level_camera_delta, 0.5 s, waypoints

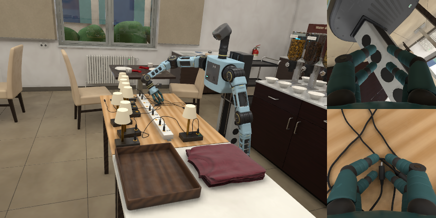R 19 638 1858, 61 77 -18, -28 1 -96, 9, tips 19 -11 131, 19 14 131, -19 14 131, -19 -16 132. L 583 992 1542, -12 63 76, -78 -53 32, 17, tips 19 17 131, 19 -17 131, -19 -16 131, -19 17 131. Base. Camera 1465, 2 36 93, 100 -7 0

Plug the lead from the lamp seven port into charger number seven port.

R499479498500500500494t500502500i500496500m500495500r500508499 L500500500500500500501t500500499i500499499m500500500r500500500 B500500500
